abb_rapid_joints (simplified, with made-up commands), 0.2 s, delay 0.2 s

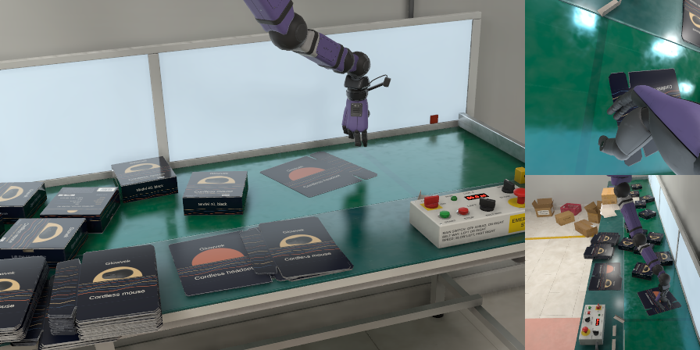R joints -44 31 39 0 -70 150, 399 381 85, 18 58 -80, -23 -76 -60, 40, tips 15 20 122, 24 75 123, 6 75 123, -9 31 79, -18 32 70. Torso joints 503. Base. Camera 25 -1637 822, 3 92 -39, 100 -5 -5
MoveAbsJ [-43.5,30.6,39.2,0.3,-69.6,149.9], v10, fine, tool0;
g_MoveTo 40.4;
Set_thumb [15.2,19.7,122.0];
Set_index [24.0,75.1,122.8];
Set_middle [6.2,75.0,122.8];
Set_ring [-8.9,31.4,78.5];
Set_little [-18.3,32.0,70.0];
Set_torso [503.3];
Set_base [0.0,0.0,0.0];

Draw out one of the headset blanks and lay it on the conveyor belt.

MoveAbsJ [-43.5,30.3,40.4,0.4,-70.4,149.9], v150, fine, tool0;
g_MoveTo 40.1;
Set_thumb [15.4,20.5,122.1];
Set_index [24.2,75.8,122.7];
Set_ring [-9.2,31.6,78.0];
Set_little [-18.0,32.2,70.6];
Set_torso [459.8];
Set_base [0.1,0.0,0.0];
